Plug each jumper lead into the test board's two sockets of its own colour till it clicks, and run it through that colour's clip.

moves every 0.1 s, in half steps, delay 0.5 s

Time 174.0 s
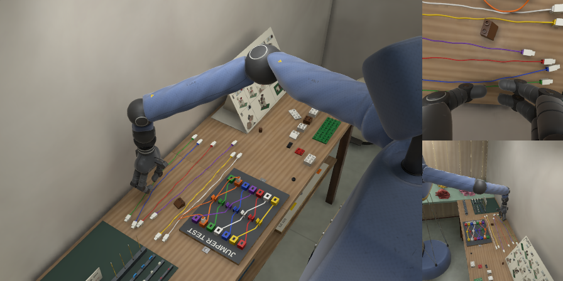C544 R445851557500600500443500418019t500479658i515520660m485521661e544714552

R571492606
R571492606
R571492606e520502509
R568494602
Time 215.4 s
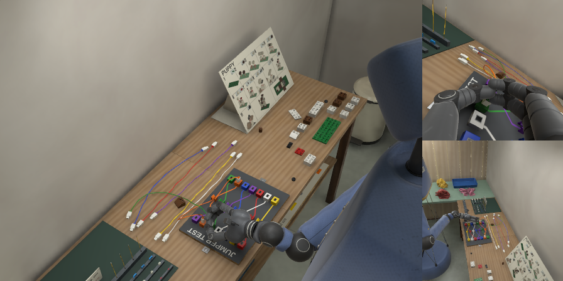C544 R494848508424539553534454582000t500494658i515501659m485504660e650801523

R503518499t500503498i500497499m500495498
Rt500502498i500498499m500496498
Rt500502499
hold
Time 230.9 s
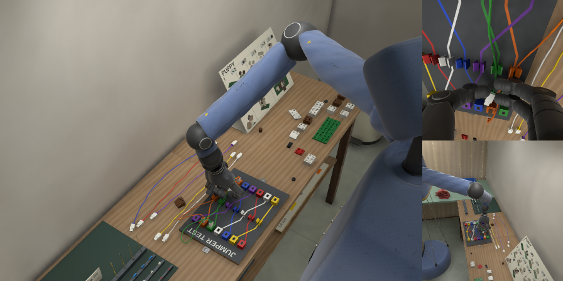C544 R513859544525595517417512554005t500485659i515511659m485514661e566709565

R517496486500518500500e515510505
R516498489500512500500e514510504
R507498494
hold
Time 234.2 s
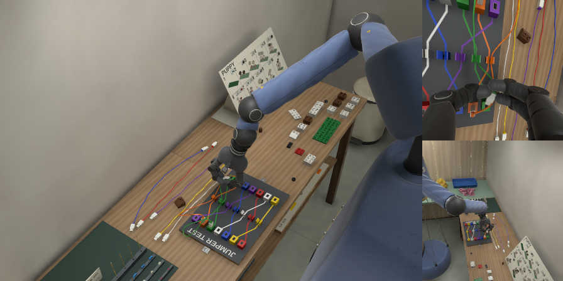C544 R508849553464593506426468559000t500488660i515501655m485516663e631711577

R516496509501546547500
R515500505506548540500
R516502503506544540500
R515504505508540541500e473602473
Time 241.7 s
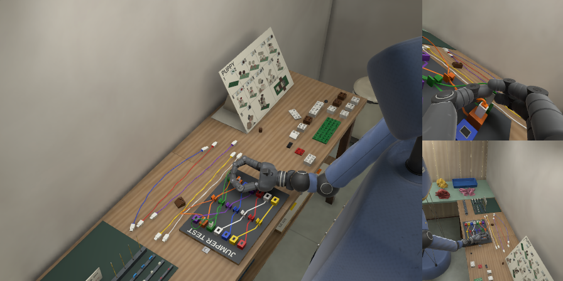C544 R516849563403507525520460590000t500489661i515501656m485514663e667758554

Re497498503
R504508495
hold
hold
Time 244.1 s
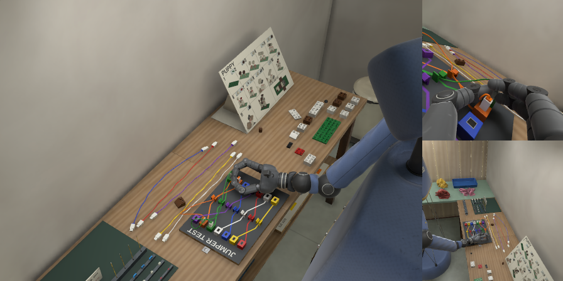C544 R517852562404510525519462590000t500490661i515500657m485515664e667758554

R502498496t500501494i500509501m500494494
Rt500492498i500515503m500503496
Rt500490499i500516504m500504497
Rt500491499i500513503m500505498
Rt500493499m500503500
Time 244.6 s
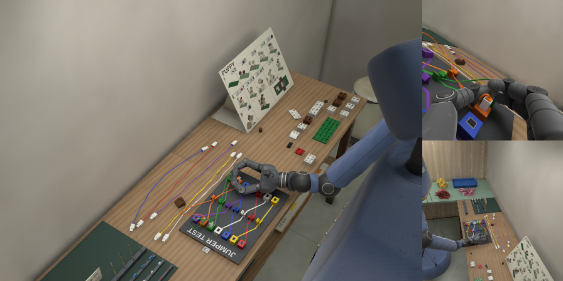C544 R517852562404511525519462591000t500490661i515500657m485515664e667757554

Rt500498499i500503500
Rt500501500
hold
hold
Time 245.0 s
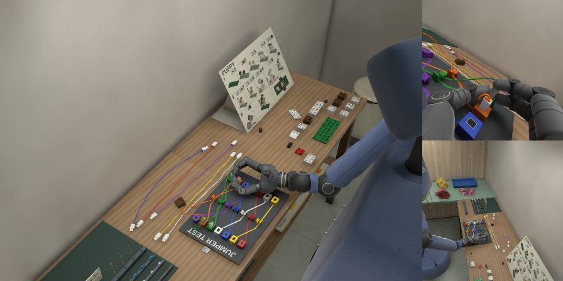C544 R517852562404511525519462591011t500482659i515514659m485517660e668757554

hold
Rt500501500
hold
hold
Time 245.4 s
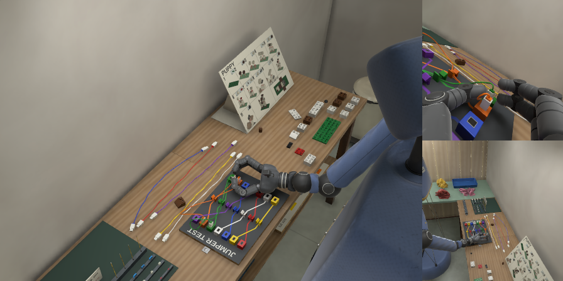C544 R517852562404511525519462591018t500479658i515519660m485519660e668757554

hold
hold
R497496497501510494500t500498500i500502500m500501500
R498496495499520487500
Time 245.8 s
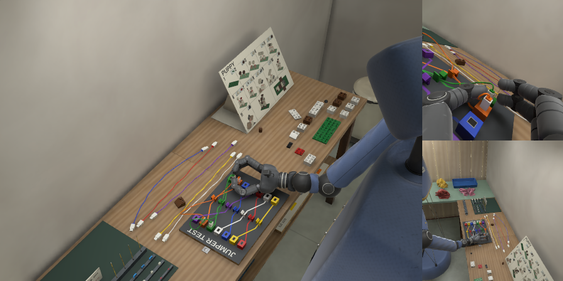C544 R517852562404511524519462591017t500480658i515519660m485519660e668757554

R497496492498526484500
R499496493500530485500e490512498
R497496492502532486500
R496498494503532488500
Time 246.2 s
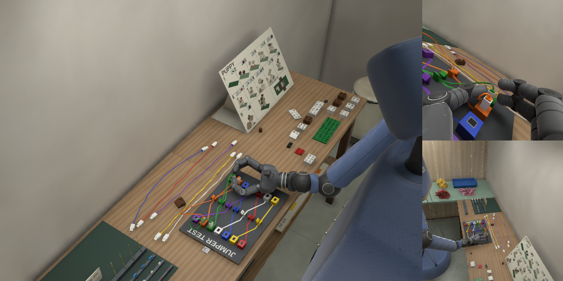C544 R517852562404511525519462590016t500480658i515519660m485519660e668757554

R496498494504530491500
R497498492503526493500
R500498496502516495500
hold
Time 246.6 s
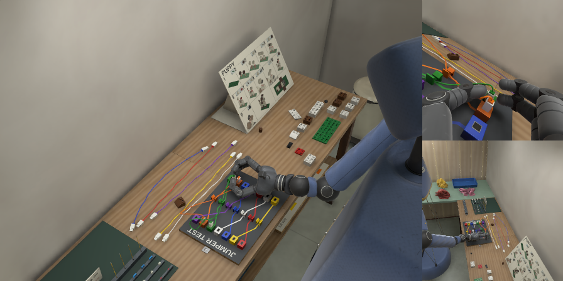C544 R517852562413522543532460585019t500478658i515520660m485520660e666760554

hold
R501496498502502501500
hold
hold
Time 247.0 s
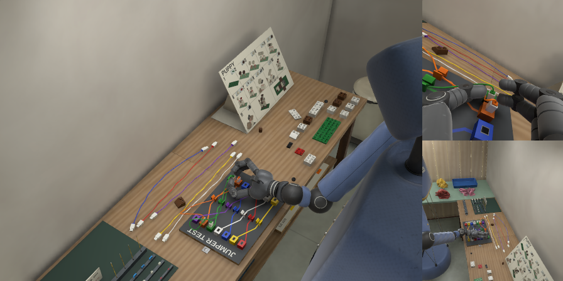C544 R516852561424527560545456577020t500478658i515520660m485520660e662767550

Rt500505500i500496500m500496500
Rt500506500i500495500m500495500
hold
Rt500504500i500495500m500495500
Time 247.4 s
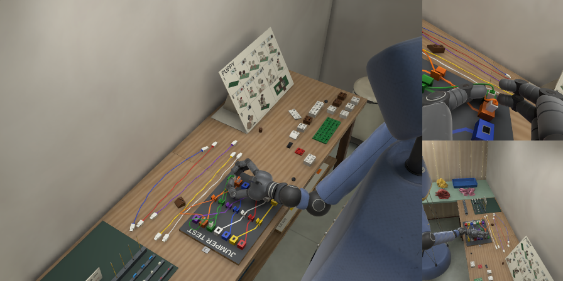C544 R517852561425526561547455576020t500478658i515520660m485520660e661768550

Rt500503500i500496500
Rt500499500i500499500m500499500
Rt500503498i500498499m500496498
Rt500506496i500496498m500494497
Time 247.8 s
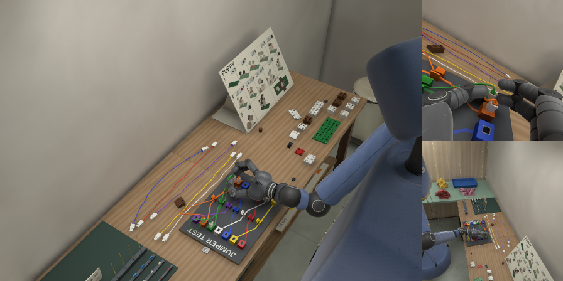C544 R517852562426526561547455576012t500483658i515517660m485516660e661768550

Ri500495498m500493497
R499492497
R499486497t500505498
R498480499m500493497e500484509
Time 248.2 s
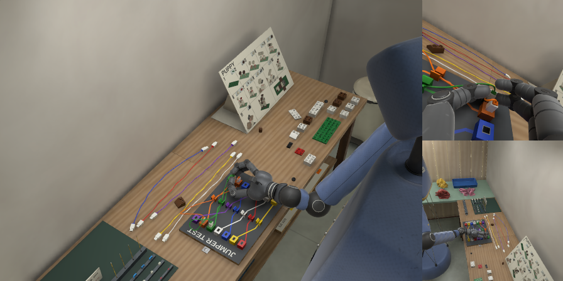C544 R517852561426526561547455576008t500484659i515514660m485515661e661768550

R498478499
R496480500t500505497i500498499
R496484500
Rt500505498i500499500
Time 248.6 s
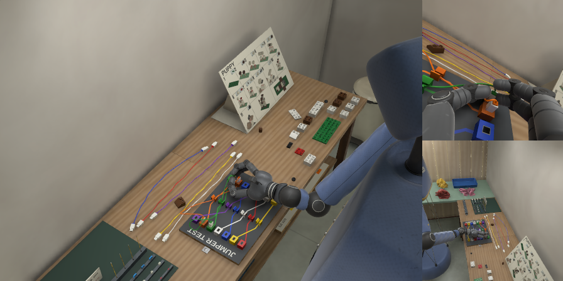C544 R516851562426526561547455576003t500486657i515509658m485514660e662768550

hold
R499496497t500504498
Rm500493498
Rt500503498i500500501m500494498
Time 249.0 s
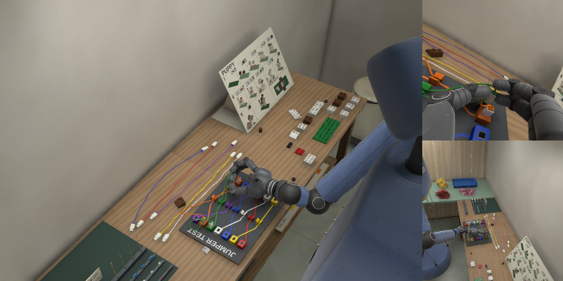C544 R516848562426526561547455576003t500486658i515509658m485514660e662766551

Rt500503499
R501498498501498503500t500507496i500497499m500491496
R503498499501496507500t500513492i500492495m500485493
R502500501503494512500t500518488i500488493m500481490
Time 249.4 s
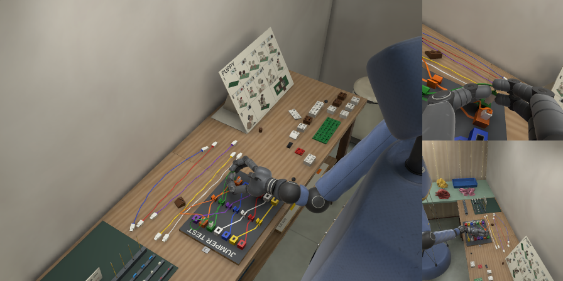C544 R516847562426526561547455576003t500486658i515509658m485514660e662765552

R501502503504494515500t500518488
R502502501503494512500t500518488m500480490
R503500499501498507500t500518488i500495498
R501498498501500503500t500519487
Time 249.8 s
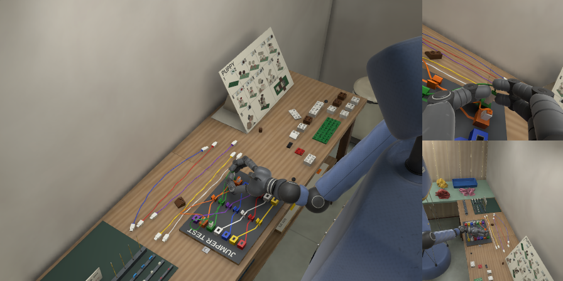C544 R516847562425525561547455576002t500486658i515508659m485514661e662766551

Ri500495497m500479489
hold
hold
R499496497501494498500
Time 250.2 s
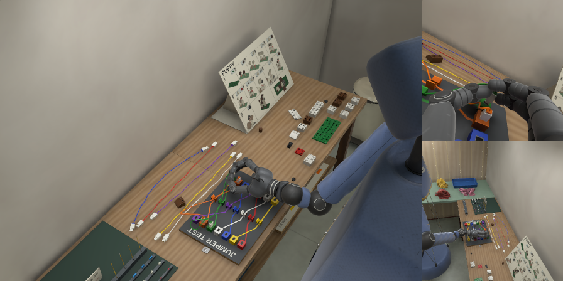C544 R516848563420517558547458577000t500488658i515501655m485515661e662767550

R499498497502488496500
R498498499502484495500
R499500497502482495500
R499498497504482495500
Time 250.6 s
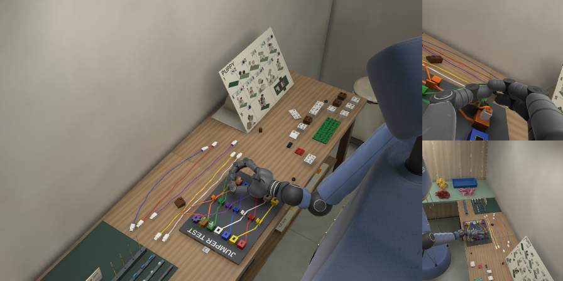C544 R516848563420516558548458577000t500489659i515500655m485515661e662768550

R499498497503486497500
R500498496501492498500
hold
R499496497500498500500
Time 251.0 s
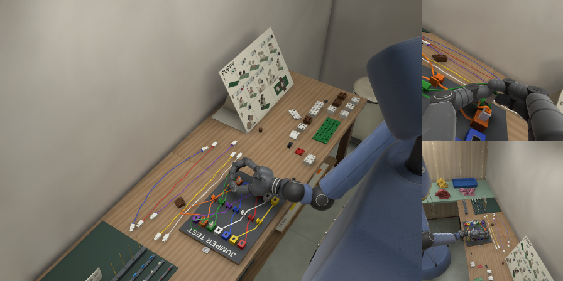C544 R515848563415518550538455581000t500489659i515500655m485515661e665762552

hold
hold
R501500498e496498505
R501502498
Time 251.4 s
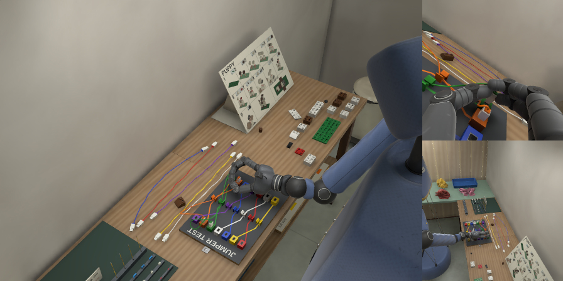C544 R515848562412519545532454583000t500489659i515500655m485515661e666760554

R498502499
hold
R499502497
R498502499
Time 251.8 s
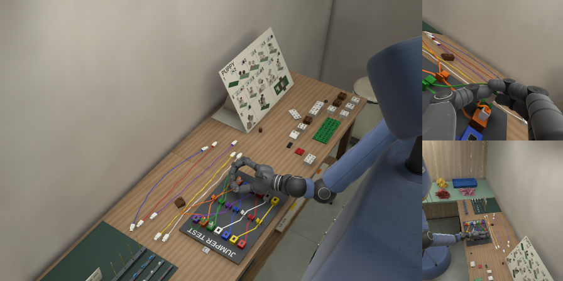C544 R515849562412519544532454583000t500489659i515500655m485515661e666759554

R498502499
R501500498
R502502496
R502504496
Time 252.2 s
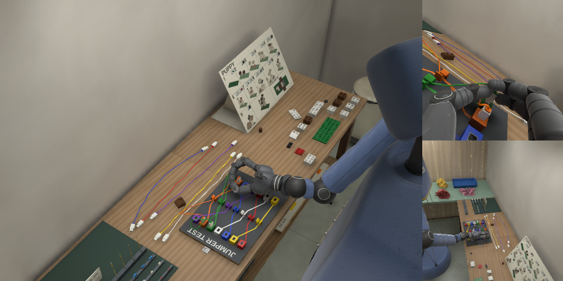C544 R515850563412519544532454583000t500489659i515500655m485515661e665760554

hold
hold
R502500496
R502498496
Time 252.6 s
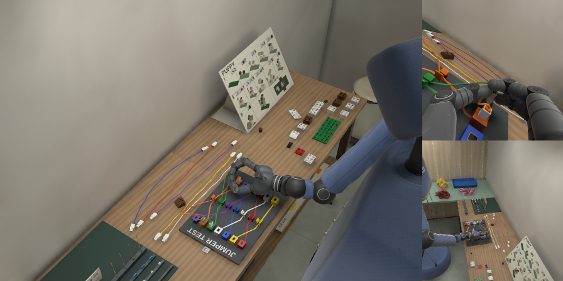C544 R515850563412518544532454583000t500489659i515500656m485515661e665760554

R502492496
R502488495
R502488495
hold
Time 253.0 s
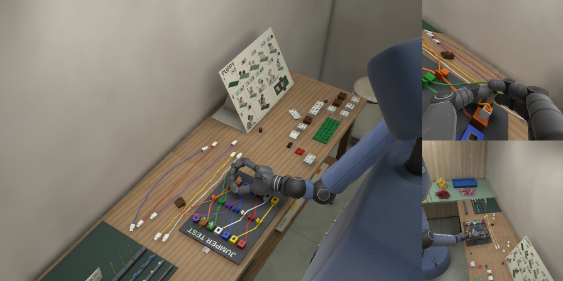C544 R515850563412518544532454583000t500489659i515500656m485515661e665760554

hold
hold
R501496498496492498500
R501496498495484496500
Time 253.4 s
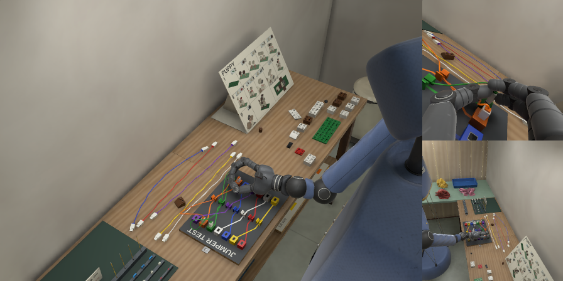C544 R515849563412519544532454583000t500489659i515500656m485515661e666759554

R502496501493480495500
R502498501493478497500
R504496502493478497500e509460515
R503496499494478499500
R499494502494478499500
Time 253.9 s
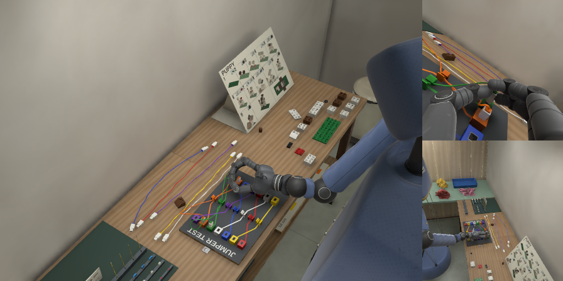C544 R515848563411520541528455585000t500489659i515500656m485515661e667756555

R502496501494478499500
R500496500495480502500
R501496498497482503500t500519486i500493496m500478489
R500496500497488501500
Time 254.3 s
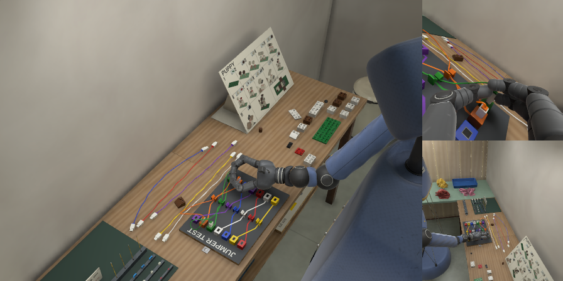C544 R515848562406523525514459590000t500489659i515500656m485515661e670749558

hold
hold
hold
R501500498
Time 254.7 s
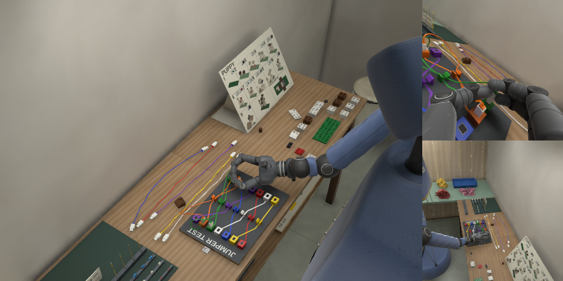C544 R515849562403523510501462593000t500489659i515500656m485515661e670745559

R500502500
R500502500
R498502499
hold
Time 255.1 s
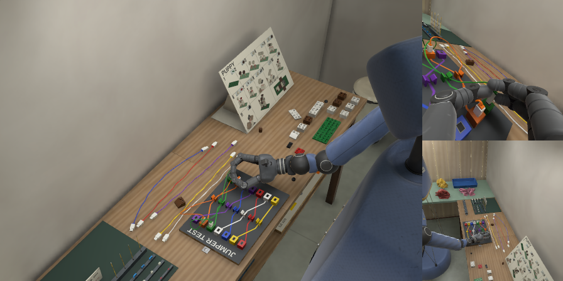C544 R515849562403523506497463593000t500489659i515500656m485514661e670744559

R497500497
R499502497
R501504498
R501504498
